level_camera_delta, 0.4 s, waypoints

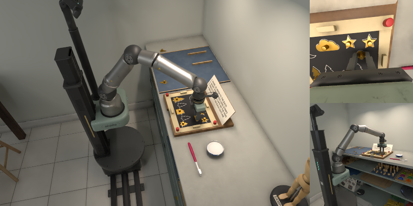R 156 971 847, 0 100 0, 16 0 -99, 23. Base. Camera 1010, -6 71 70, 100 8 0

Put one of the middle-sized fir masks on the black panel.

R499491506500500500509 B500500500
